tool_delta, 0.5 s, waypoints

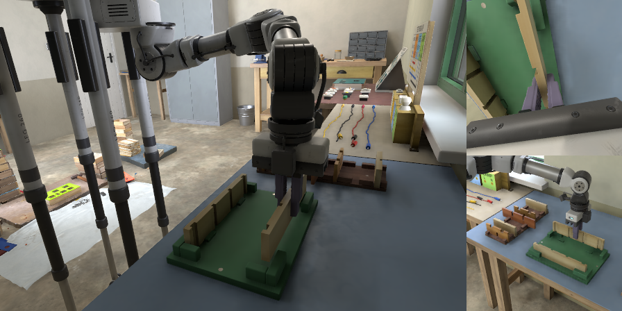R 82 255 428, 0 100 0, 90 0 -44, 11. Base. Camera 320, -2 35 94, 100 4 0

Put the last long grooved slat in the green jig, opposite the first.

R501499513501500500489 B500500500
